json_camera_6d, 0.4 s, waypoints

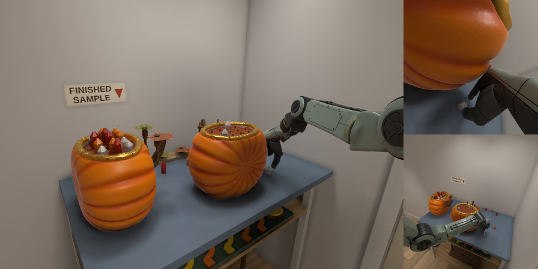R 255 106 861, 14 89 43, -64 -25 73, 11, tips 19 35 148, 21 77 150, 8 52 89, -13 48 79. Base. Camera 414, 2 -95 -31
{"arm": {"position": [0.255, 0.106, 0.861], "rotation": [-0.756, 0.380, -0.533, -0.639, -0.252, 0.727], "gripper": 0.011, "thumb": [0.019, 0.035, 0.148], "index": [0.021, 0.077, 0.150], "middle": [0.008, 0.052, 0.089], "ring": [-0.013, 0.048, 0.079]}, "base": [0.000, 0.000, 0.000]}

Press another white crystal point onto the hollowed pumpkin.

{"arm": {"position": [0.253, 0.128, 0.869], "rotation": [-0.752, 0.382, -0.537, -0.644, -0.251, 0.723], "gripper": 0.013, "thumb": [0.019, 0.034, 0.148], "index": [0.020, 0.079, 0.150], "middle": [0.007, 0.052, 0.089], "ring": [-0.013, 0.048, 0.079]}, "base": [0.000, 0.000, 0.000]}
